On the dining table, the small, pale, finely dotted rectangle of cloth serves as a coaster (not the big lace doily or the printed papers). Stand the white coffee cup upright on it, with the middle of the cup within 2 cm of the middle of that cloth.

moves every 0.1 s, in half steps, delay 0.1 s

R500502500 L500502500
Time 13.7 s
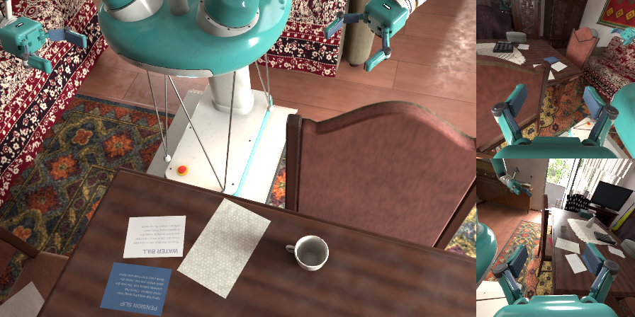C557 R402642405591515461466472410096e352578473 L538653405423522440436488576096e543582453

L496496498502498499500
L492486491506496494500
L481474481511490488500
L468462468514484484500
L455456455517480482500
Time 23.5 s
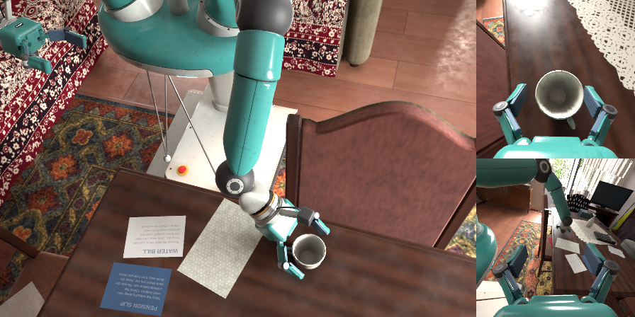C557 R402642405591515461466472410096e352578473 L517709323560569460445500417091e500617392

L501502502500500500470
L501502502
hold
hold
L500498500
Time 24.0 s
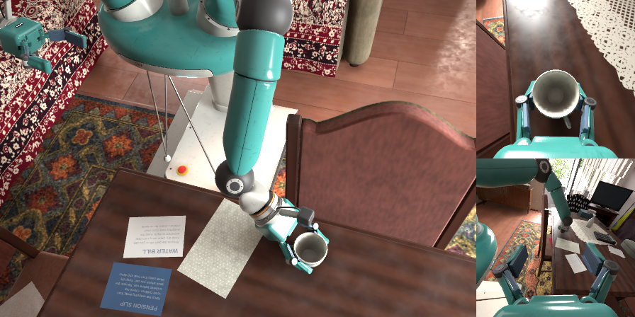C557 R402642405591515461466472410096e352578473 L517709323560569460445500417058e500617392

L500486500
L498470501
L493458504
L490458504
L489466502
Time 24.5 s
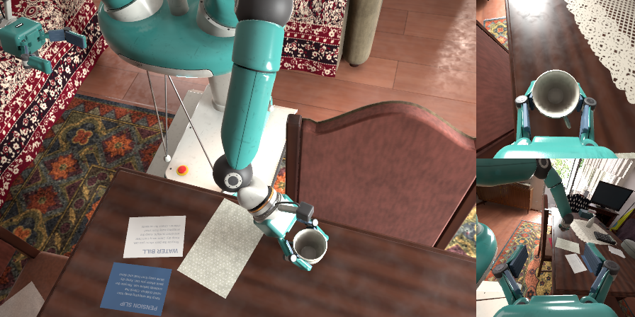C557 R402642405591515461466472410096e352578473 L516703323560569460445500417058e500612394

L491478501
hold
hold
L501502502
hold
L494498501500502500500
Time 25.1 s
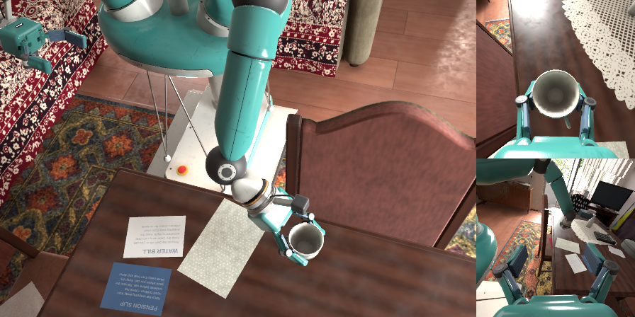C557 R402642405591515461466472410096e352578473 L515698324560569460445500417058e499609395

L483494503500506500500
L465488508498512501500
L444484511498518501500
L423486512500524500500
L408490515502530499500
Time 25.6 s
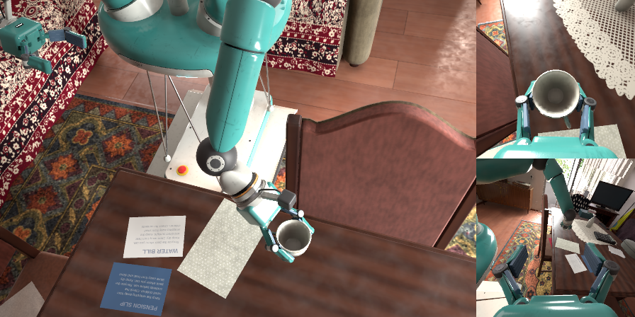C557 R402642405591515461466472410096e352578473 L507696325556569455438500422058e497605397

L400500517500532500500
L398516518500532500500
L410532518500526500500
L433548513501514502500
L456552509501506502500
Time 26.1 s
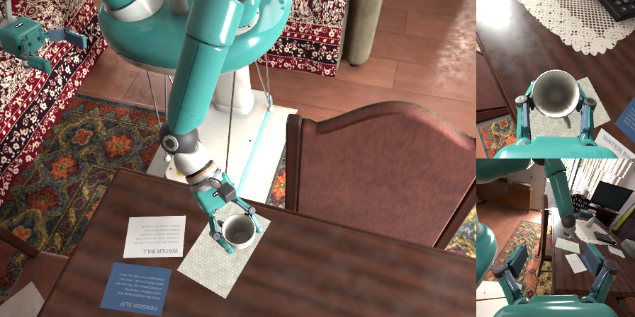C557 R402642405591515461466472410096e352578473 L481698329542569441419500442058e486603398

L477544505
L492534503
L498524501
L501518502
hold
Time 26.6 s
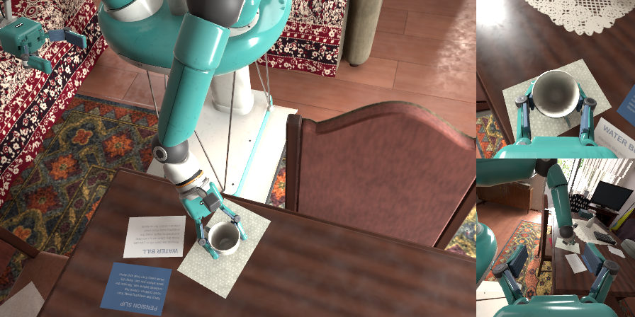C557 R402642405591515461466472410096e352578473 L474708330540570441417500444058e481610394

hold
L498502501500500500537
hold
hold
hold
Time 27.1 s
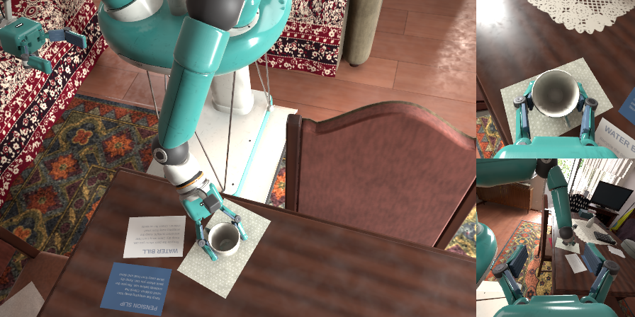C557 R402642405591515461466472410096e352578473 L474709330540570441417500444066e481611394

hold
hold
L501500502
L496488509
L490472518
